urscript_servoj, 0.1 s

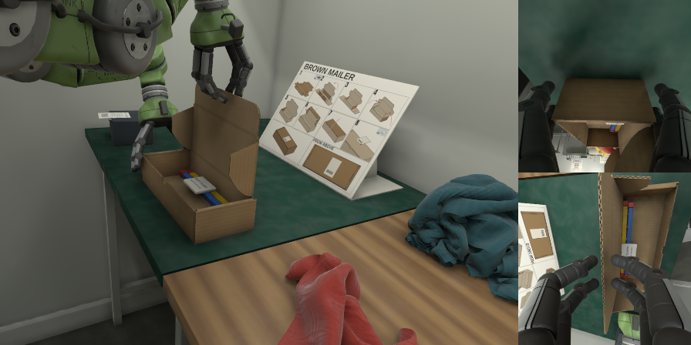R joints -26 -11 82 51 112 144 -19, 515 -30 236, 23 -7 -97, -93 28 -24, 16, tips 18 -16 146, 18 16 147, -18 17 147, -18 -16 147. L joints 8 2 46 44 76 -131 -153, 504 139 40, -15 -48 -87, 96 -29 0, 126, tips 19 74 147, 18 -74 147, -18 -74 146, -18 74 146. Torso joints 750. Base. Camera -13 -538 371, 73 57 -38, 64 -76 9
servoj([-0.4602, -0.1933, 1.4328, 0.8870, 1.9606, 2.5195, -0.3264]) # right
rq_move(223) # right
set_thumb([0.018, -0.016, 0.146]) # right
set_index([0.018, 0.016, 0.147]) # right
set_middle([-0.018, 0.017, 0.147]) # right
set_ring([-0.018, -0.016, 0.147]) # right
servoj([0.1331, 0.0399, 0.7971, 0.7754, 1.3214, -2.2874, -2.6664]) # left
rq_move(0) # left
set_thumb([0.019, 0.074, 0.147]) # left
set_index([0.018, -0.074, 0.147]) # left
set_middle([-0.018, -0.074, 0.146]) # left
set_ring([-0.018, 0.074, 0.146]) # left
set_torso([0.750])
set_base([0.000, 0.000, 0.0000])

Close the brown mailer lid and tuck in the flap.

rq_move(241) # right
set_thumb([0.018, -0.012, 0.146]) # right
set_index([0.018, 0.010, 0.147]) # right
set_middle([-0.018, 0.011, 0.147]) # right
set_ring([-0.018, -0.010, 0.147]) # right
servoj([0.1329, 0.0394, 0.7969, 0.7763, 1.3208, -2.2864, -2.6671]) # left
rq_move(11) # left
set_thumb([0.019, 0.066, 0.147]) # left
set_index([0.018, -0.065, 0.147]) # left
set_ring([-0.018, 0.065, 0.146]) # left
set_base([0.000, 0.000, 0.0001])
